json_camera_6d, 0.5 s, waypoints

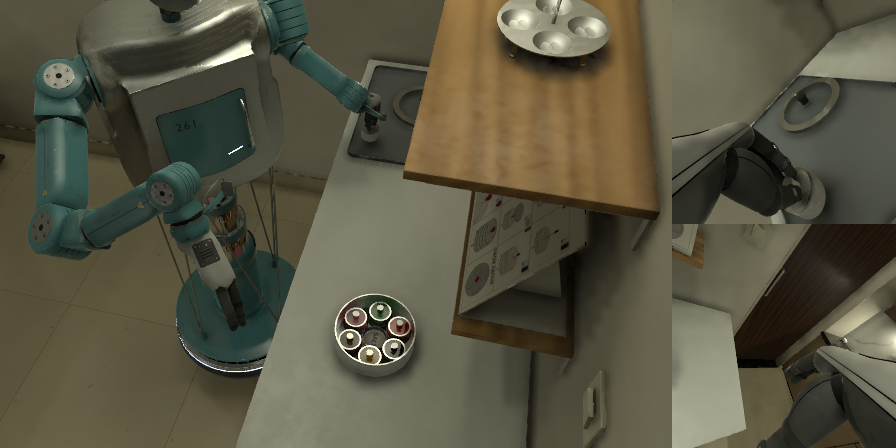R -194 127 1091, 2 63 78, 47 68 -56, 96, tips 15 -12 123, 21 106 124, 4 106 125. L 104 -295 1825, 4 59 81, -36 76 -54, 8, tips 16 -35 124, 21 -58 126, 4 -58 125. Base. Camera 1319, -2 -63 -78
{"right": {"position": [-0.194, 0.127, 1.091], "rotation": [0.882, -0.377, 0.283, 0.471, 0.683, -0.559], "gripper": 0.096, "thumb": [0.015, -0.012, 0.123], "index": [0.021, 0.106, 0.124], "middle": [0.004, 0.106, 0.125]}, "left": {"position": [0.104, -0.295, 1.825], "rotation": [0.932, 0.269, -0.242, -0.360, 0.761, -0.539], "gripper": 0.008, "thumb": [0.016, -0.035, 0.124], "index": [0.021, -0.058, 0.126], "middle": [0.004, -0.058, 0.125]}, "base": [0.000, 0.000, 0.000]}

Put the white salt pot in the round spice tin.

{"right": {"position": [-0.195, 0.128, 1.092], "rotation": [0.882, -0.377, 0.283, 0.471, 0.682, -0.559], "gripper": 0.096, "thumb": [0.015, -0.012, 0.123], "index": [0.021, 0.106, 0.124], "middle": [0.004, 0.106, 0.125]}, "left": {"position": [0.125, -0.267, 1.726], "rotation": [0.809, 0.449, -0.379, -0.586, 0.667, -0.461], "gripper": 0.000, "thumb": [0.017, -0.046, 0.120], "index": [0.021, -0.050, 0.123], "middle": [0.005, -0.052, 0.123]}, "base": [0.000, 0.000, 0.000]}
